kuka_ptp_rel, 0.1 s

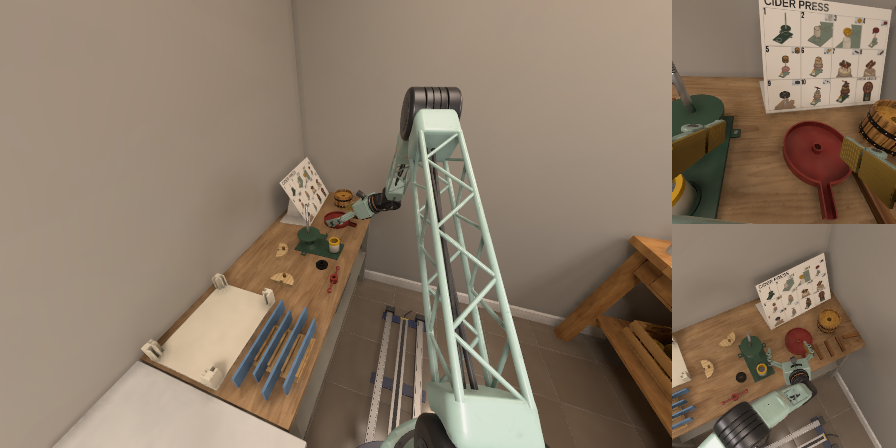R joints 25 57 92 93 47 39, 1022 -180 926, 65 51 -56, 61 -79 -1, 176. Torso joints 155. Base. Head -20 36. Camera 63 180 1601, 76 -28 -58, -34 -94 0

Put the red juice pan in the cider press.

PTP_REL {A1 0.19, A2 2.33, A3 -4.62, A4 -3.09, A5 0.89, A6 3.03}
